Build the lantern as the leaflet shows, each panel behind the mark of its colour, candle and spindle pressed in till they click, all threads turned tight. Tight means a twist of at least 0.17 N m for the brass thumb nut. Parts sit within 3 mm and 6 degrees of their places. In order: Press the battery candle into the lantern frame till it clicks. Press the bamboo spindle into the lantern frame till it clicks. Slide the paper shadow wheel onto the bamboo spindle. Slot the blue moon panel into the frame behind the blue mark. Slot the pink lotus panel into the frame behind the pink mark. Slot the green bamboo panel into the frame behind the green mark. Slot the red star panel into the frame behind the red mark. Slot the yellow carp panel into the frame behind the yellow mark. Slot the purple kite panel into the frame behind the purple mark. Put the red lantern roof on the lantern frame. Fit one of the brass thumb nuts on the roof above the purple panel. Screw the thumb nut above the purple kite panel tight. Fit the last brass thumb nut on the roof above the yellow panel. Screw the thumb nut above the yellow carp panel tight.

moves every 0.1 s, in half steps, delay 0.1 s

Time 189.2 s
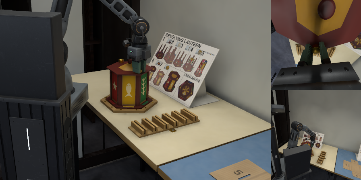C522 R503618595500600500587500549022e434519584

R500500498500616500500
R500500500500616500500
R500500498500616500500
R500500498500616502500
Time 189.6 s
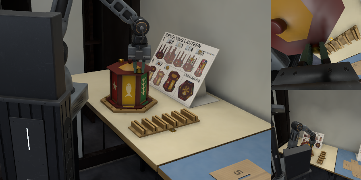C522 R503618595501600500594499466022e434519584

R500500498502616502500
R500500498502616500500
R500500498500616500500
R500500498500616502500
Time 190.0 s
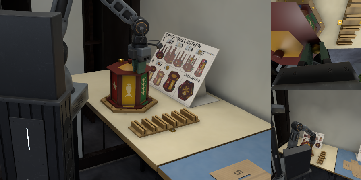C522 R503618595501600500546500411022e434518584

R500500498502616502500
R500500498502616502500
R500500498502616500500
R500500500500614500500
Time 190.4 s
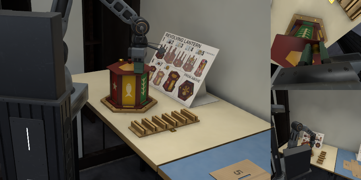C522 R503618595501600500453500411022e434519584

R500500500500616502500
R500500498502616500500
R500500498502616500500
R500500498502616500500
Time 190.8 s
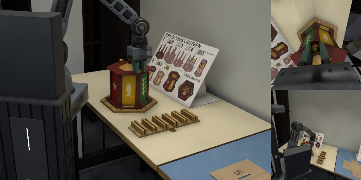C522 R503618595500600500406500467022e434519584

R500500498500616500500
R500500498500616502500
R500500498500616502500
R500500498500616502500
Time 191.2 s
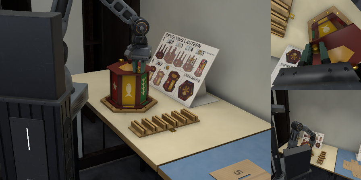C522 R503618595500600500413500550022e434519584

R500500498500608500500
R500500498500568500500
hold
hold
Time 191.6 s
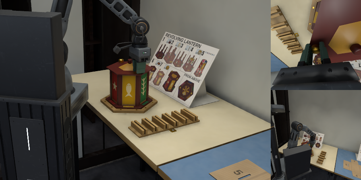C522 R503618595501600500459501591022e434519584

hold
R500500498500498500510
R500500498500494500509
R500500498500484500500
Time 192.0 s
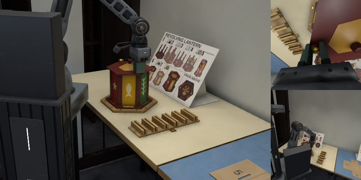C522 R503618595500600500456500590024e434519584

R500500498500472500500
R500500500500446500500
R500500502500422500500
R500500502500400500500
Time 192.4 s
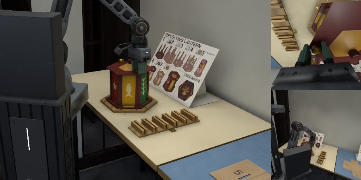C522 R503618595500600500421500562031e434519584

R500500500500388500500
R500500500500382500500
R500500500500380500500
R500500500500380498500
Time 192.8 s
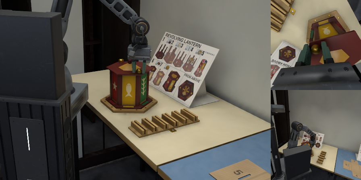C522 R503618595500600500400500491031e434519584

R500500500500380498500
R500500500500380500500
R500500500498380500500
R500500500500382498500
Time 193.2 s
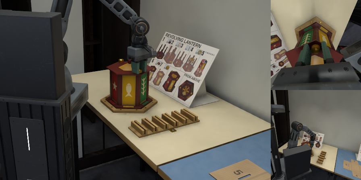C522 R503618595500600500454500411031e434519584

R500500500500382500500
R500500500500380500500
R500500500500380498500
R500500500500380498500
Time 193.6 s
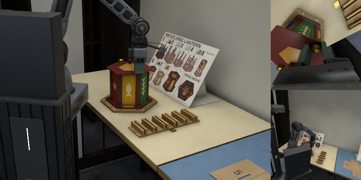C522 R503618595500600501529500404031e434519584

R500500500498380500500
R500500500498380500500
R500500500500380498500
R500500500500382498500
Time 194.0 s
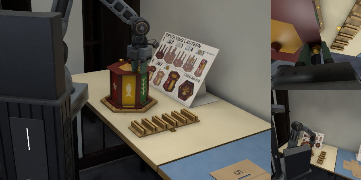C522 R503618595500600500592500462031e434519584

R500500500500382500500
R500500500498382500500
R500500500500380498500
R500500500500380498500
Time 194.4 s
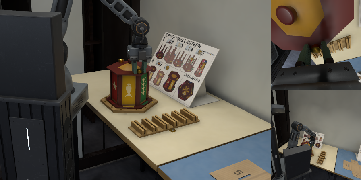C522 R503618595500600500588500547031e434519584

R500500500500382500500
R500500500498380500500
R500500500500388500500
R500498500500430500500
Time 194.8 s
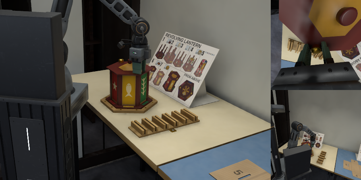C522 R503618595500600500516500599031e434519584

R500500500500474500500
R500500500
hold
R500500500500502500494
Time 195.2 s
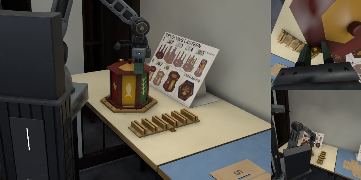C522 R503618595500600500510500599031e434519584

hold
R500500500500504500500
R500500500500510500494
R500500500500516500494
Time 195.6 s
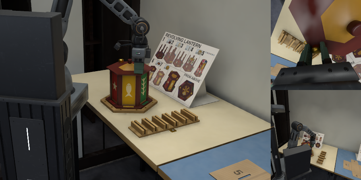C522 R503618595500600500516500599024e434519584

R500500498500528500500
R500500498500542500500
R500500498500566500494
R500500498500588500500
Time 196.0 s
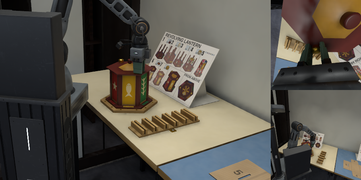C522 R503618595500600500544500590023e434519584

R500500498500606500500
R500500498500612500500
R500500500500616500504
R500500500502616502500
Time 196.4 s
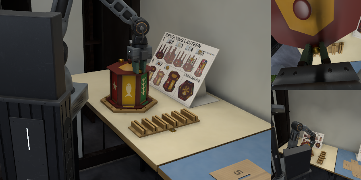C522 R503618595501600500598500520022e434519584

R500500500502616502500
R500500500500616500500
R500500498500616500500
R500500498500616502500
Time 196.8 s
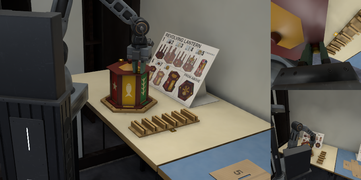C522 R503618595501600500585499447022e434519584

R500500500500616502500
R500500500502616502500
R500500500502616500500
R500500498502616500500
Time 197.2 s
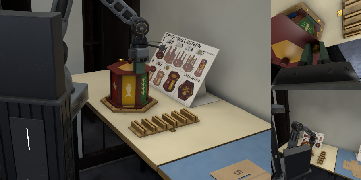C522 R503618595501600500505500400022e434519584

R500500498502614500500
R500500498502616502500
R500500500502616502500
R500500500500616500500
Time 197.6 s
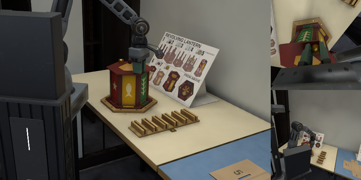C522 R503618595500600500435500424022e434519584

R500500498500616500500
R500500498500616500500
R500500498500616500500
R500500498502616500500
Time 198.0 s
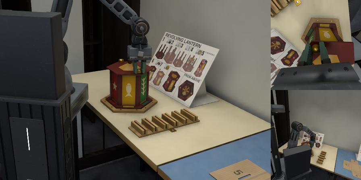C522 R503618595500600500400500498022e434519584

R500500498502616500500
R500500498502614502500
R500500498500616502500
R500500498500608502500
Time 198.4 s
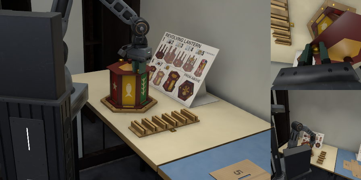C522 R503618595501600500434500575022e434519584

R500500498500568500500
R500500498500526500500
hold
hold
